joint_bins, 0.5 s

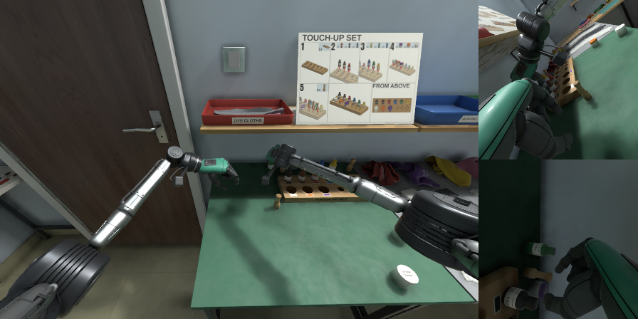R joints 76 29 -78 72 21 -55 10, 721 -187 860, 39 -58 -71, 82 57 -1, 21, tips 16 22 124, 15 72 125, 7 44 74, -10 40 66, -22 39 59. L joints 52 20 -32 69 92 -72 -67, 582 35 868, 5 -43 -90, -11 89 -43, 21, tips 15 -22 124, 15 -71 125, 6 -44 75, -10 -40 66, -22 -39 59. Torso joints 231. Base. Head 0 28. Camera 154 0 1297, 81 0 -59, 0 -100 0

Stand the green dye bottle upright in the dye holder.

129 125 128 126 130 133 122 58 128 128 128 128 128 128 128 128 128 128 128 128 128 128 128 128 128 128 128 128 128 128 55 128 128 128 128 128 128 128 128 128 128 128 128 128 128 128 128 128 128 128 128 128
